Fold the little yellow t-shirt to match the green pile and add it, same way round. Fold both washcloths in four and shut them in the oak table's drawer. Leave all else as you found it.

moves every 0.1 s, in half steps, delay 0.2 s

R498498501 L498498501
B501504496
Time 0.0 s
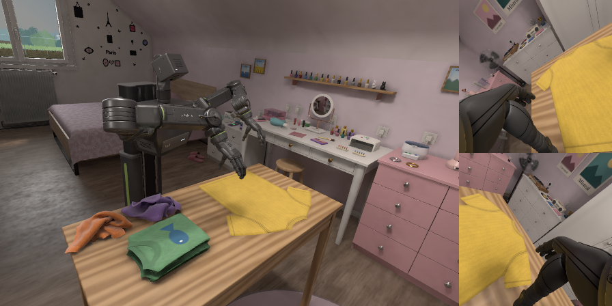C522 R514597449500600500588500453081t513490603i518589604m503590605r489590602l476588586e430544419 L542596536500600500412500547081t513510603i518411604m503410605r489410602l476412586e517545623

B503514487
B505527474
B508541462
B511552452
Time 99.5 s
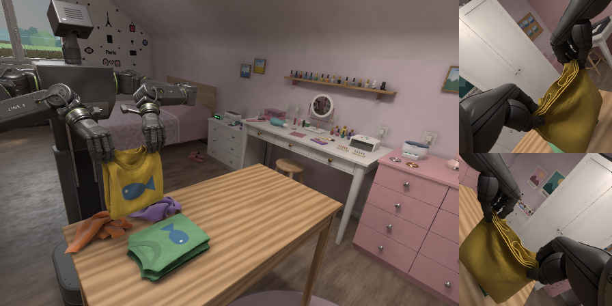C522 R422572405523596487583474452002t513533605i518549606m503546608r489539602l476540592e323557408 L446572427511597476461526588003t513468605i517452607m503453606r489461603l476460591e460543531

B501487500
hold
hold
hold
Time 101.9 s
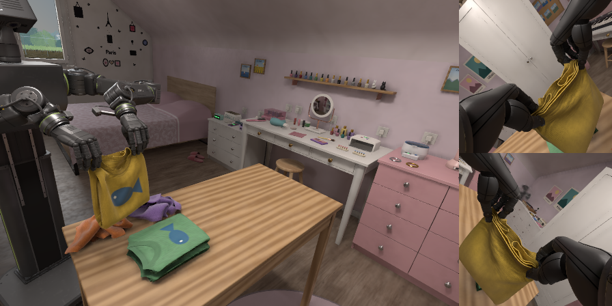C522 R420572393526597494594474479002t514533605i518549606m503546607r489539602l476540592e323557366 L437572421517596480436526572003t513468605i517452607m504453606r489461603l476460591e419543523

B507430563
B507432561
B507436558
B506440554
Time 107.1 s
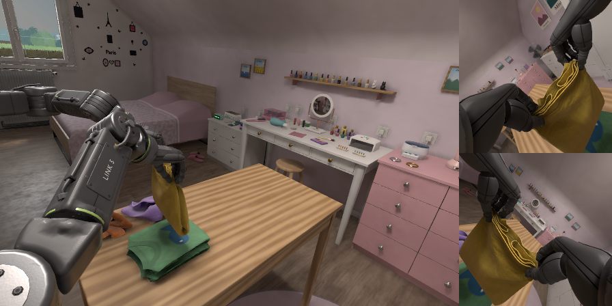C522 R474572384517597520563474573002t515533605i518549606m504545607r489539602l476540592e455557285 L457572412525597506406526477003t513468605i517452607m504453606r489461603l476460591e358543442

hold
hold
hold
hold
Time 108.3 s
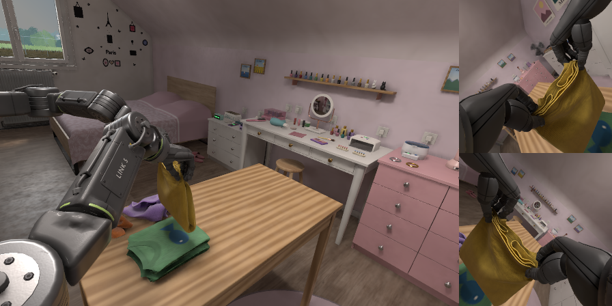C522 R479572388516597521560474576002t515533605i518549606m504545607r489539602l476540592e455557288 L461572415525596507407526473003t513468605i517452607m504453606r489461603l476460591e360544441

R535504530501490498500 L526506526500488500500
R535506530502490499500 L528508526500488500500
R535506530502488499500 L525510522501488498500
R533508529502488499500 L522512521501486498500
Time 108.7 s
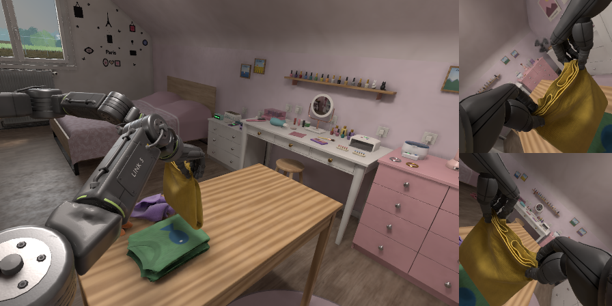C522 R485573394515596522556473579002t516533605i518550606m504545607r489539602l476540592e454556292 L465573420525596509409526468003t513468605i517452607m504453606r489461603l476460591e363544439

R530510527501488498500 L520514520501486498500
R528512526501488498500 L519518518501486498500
R525516522501488498500 L516522514501486498500
R522518519502488499500 L513526511501488498500
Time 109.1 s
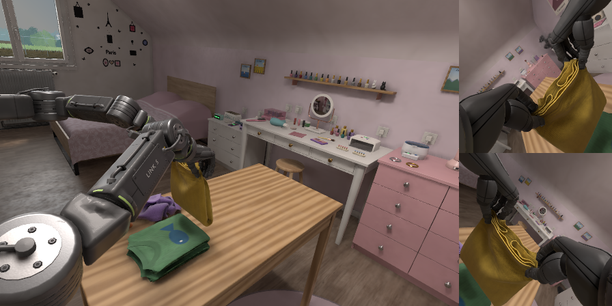C522 R491575398514596523550473582002t516533605i518550606m504545607r489539602l476540592e454556297 L469576423525596511412527461003t513468605i517452607m504453606r489461603l476460591e366545437

R516524514 L509538510501492498500e510514491
R511532511504494499500 L506550509503494495500
R509546510503498497500 L503556505505496495500
R506558507505500497500 L501554502504498493500
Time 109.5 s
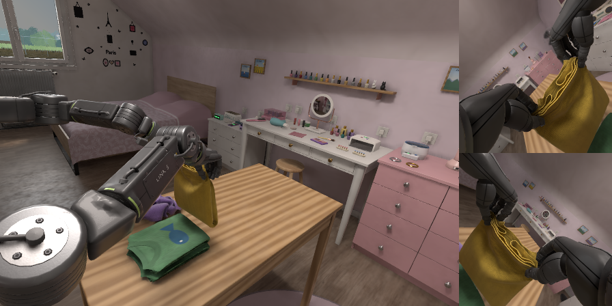C522 R494578402513596525545472585001t516533605i518550606m504545607r489539602l476540592e453556301 L472580426525596513415528456003t513468605i517452607m504453606r489461603l476460591e368548435

R502558501507502496500 L492544492504498493500
R495552495509502495500e494530487 L483536484504500491500
R483538484511502493500 L472524472505500488500
R472530472511500493500 L463520464505500488500
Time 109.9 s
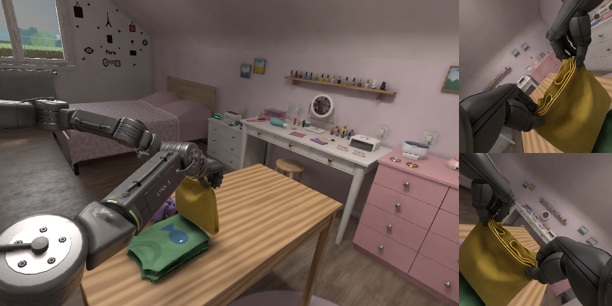C522 R496587403514595527545469584001t516533605i518550606m504545607r489539602l476540592e451560302 L472589426528595515416532456003t513468605i517452607m504453606r489461603l476460591e368552435

R462524460511500495500 L457516458506500490500
R456520454511500495500 L455518456506500490500
R454520452511500495500 L457520458506500490500e481520505
R455520454511500495500 L460522461506500490500
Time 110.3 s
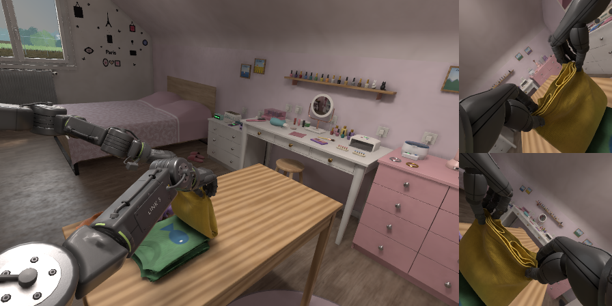C522 R492592399518593533544463582001t516533605i518550606m504545607r489539602l476540592e451565296 L467592421534592518418539457003t513468605i517452607m504453606r489461603l476460591e364556436

R458522460511500495500 L465522464504500491500
R463524464511500495500 L469524469504500491500
R467524470509500495500 L470524473506500490500
R469526471509500495500 L472526472506500490500
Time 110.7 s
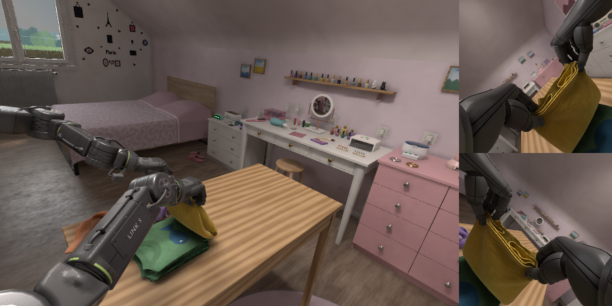C522 R485595393521590538543457579001t516533605i518550606m504545607r489539602l476540592e449572285 L461596415539590521421544458002t513468605i517452607m504453606r489461603l476460591e361560437

R472526472509498495500 L473526476506500492500
R474528474509498495500 L475526476504500493500
R475528476509500495500 L477524477504500493500
R477526477507500496500 L480524479502500493500
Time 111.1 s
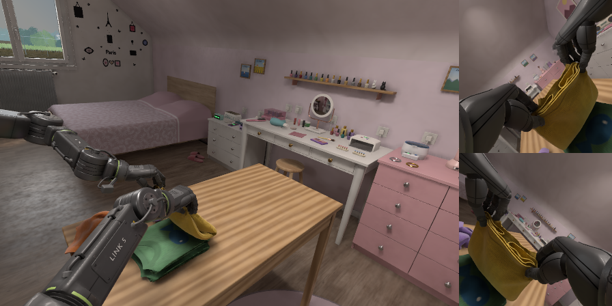C522 R481599388523587543541451577001t516533605i518550606m504545607r489539602l476540592e446577279 L457600411543587523423549459002t513468605i517452607m504453606r489461603l476460591e359564436

R480524479507500496500 L480522480502500493500
R480522480507500496500 L483520482502500493500
R483522484 L484520486503500495500
R484520486505500497500 L486518487503500495500e499510496
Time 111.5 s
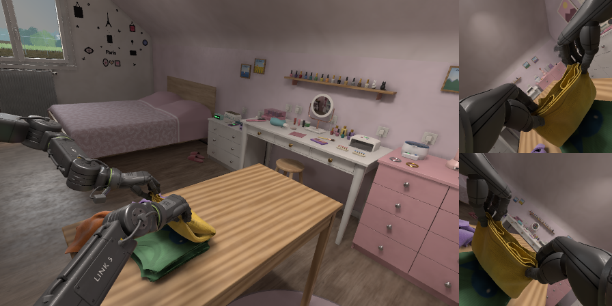C522 R478603385525585547540447575001t516533605i518550606m504545607r489539602l476540592e443582274 L454604408547585524425553460002t513468605i517452607m504453606r489461603l476460591e357568436

hold
hold
R497502497
L498500499
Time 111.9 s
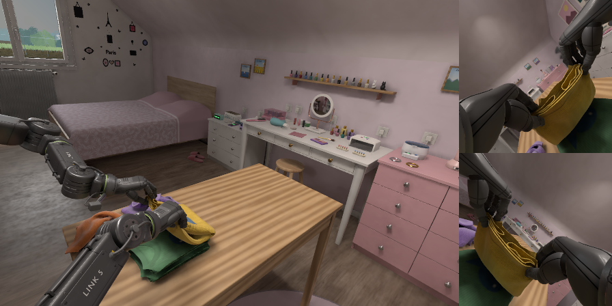C522 R476606383526583549539445573001t516533605i518550606m504545607r489539602l476540592e440586271 L453606406549584526426555461002t513468605i517452607m504453606r489461603l476460591e356570435

hold
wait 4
R495504495502500499500 L493504496501500498500
R490510492504500499500 L490508492
R485516490505500497500 L485516490503500495500
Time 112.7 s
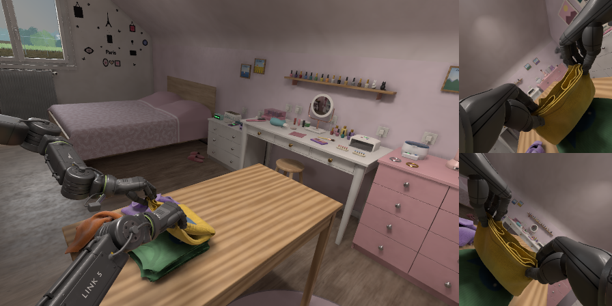C522 R476607383526583549539445573001t516533605i518550606m504545607r489539602l476540592e439586271 L452607406549583526426555461002t513468605i517452607m504453606r489461603l476460591e356570435

R482520486505500497500 L482520486504500493500
R479524485507500496500 L479526485504500493500
R479528483507500496500 L479528483504498493500
R479532483509500495500 L478532481504500493500
